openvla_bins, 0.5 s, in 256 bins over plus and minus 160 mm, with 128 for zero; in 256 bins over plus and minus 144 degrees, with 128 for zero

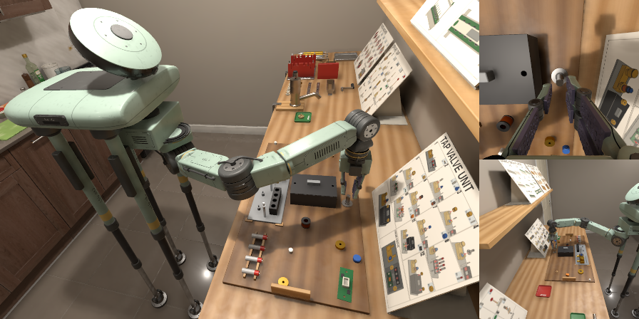R 360 100 870, 12 79 60, 96 8 -28, 22. Base. Camera 727, -12 -79 -60

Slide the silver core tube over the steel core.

128 130 130 128 128 128 46 128 128 128
